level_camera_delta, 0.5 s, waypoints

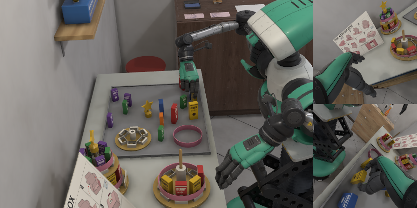R 103 925 1410, 0 100 0, 14 0 -99, 26, tips 15 19 124, 16 74 125, 6 44 74, -10 40 66, -21 39 60. L 178 749 740, 0 100 0, 99 0 14, 96, tips 15 12 123, 21 -106 124, 4 -106 125, -13 -107 122, -28 -104 102. Base. Camera 1009, -3 57 82, 100 6 0

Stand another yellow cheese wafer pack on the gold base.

R500500500500500500492t503506500i502496500m500500500r500500500l500500500 L500500500 B500500500
